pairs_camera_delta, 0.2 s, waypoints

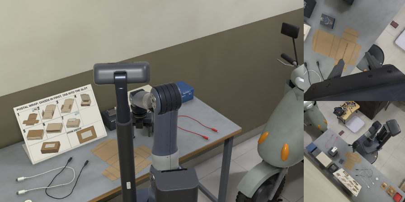R -51 156 1728, 3 76 65, 100 3 -9, 68. Base. Camera 1241, -2 -85 -53

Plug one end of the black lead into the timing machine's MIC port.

position x=-146 y=+25 z=+18 rotation rx=+5.1 ry=+5.2 rz=+2.8 grip=-18 | base forward=+0 left=+0 turn_left=+0.0
